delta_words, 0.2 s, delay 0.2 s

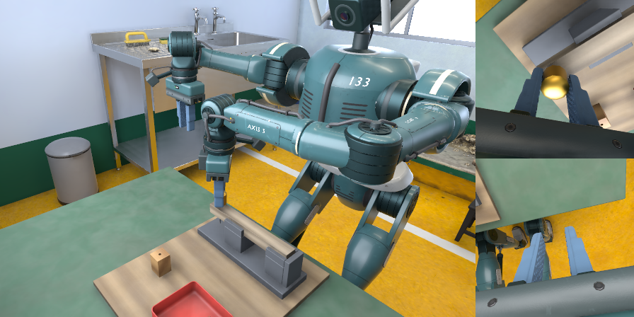R -131 347 870, 0 100 0, -68 0 73, 25. L -32 442 661, 0 100 -1, -5 -1 -100, 29. Base. Camera 563, 1 46 89, 100 -2 0

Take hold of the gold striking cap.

R right 0 L up 1 cw 12 open 15 B500500500
